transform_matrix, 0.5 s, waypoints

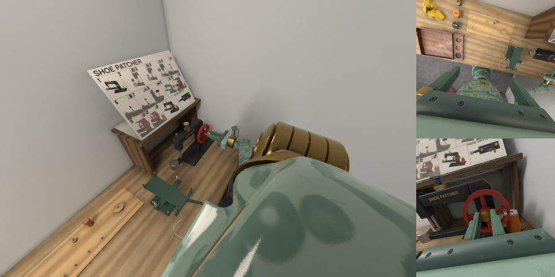R 388 -622 923, 100 0 1, 0 -100 -2, 22. L 410 38 1367, 0 0 -100, 0 -100 0, 110. Base. Head -60 42. Camera 86 -73 1450, 37 -64 -67, -87 -50 0
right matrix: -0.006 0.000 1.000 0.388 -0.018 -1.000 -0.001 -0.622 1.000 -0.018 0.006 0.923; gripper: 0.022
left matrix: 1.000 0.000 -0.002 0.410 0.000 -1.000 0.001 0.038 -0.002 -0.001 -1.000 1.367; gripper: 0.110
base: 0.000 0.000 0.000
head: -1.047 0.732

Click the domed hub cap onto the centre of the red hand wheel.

right matrix: 0.002 0.001 1.000 0.389 -0.012 -1.000 0.001 -0.621 1.000 -0.012 -0.002 0.913; gripper: 0.011
left matrix: 1.000 0.000 0.000 0.410 0.000 -1.000 0.000 0.038 0.000 0.000 -1.000 1.367
head: -1.042 0.731
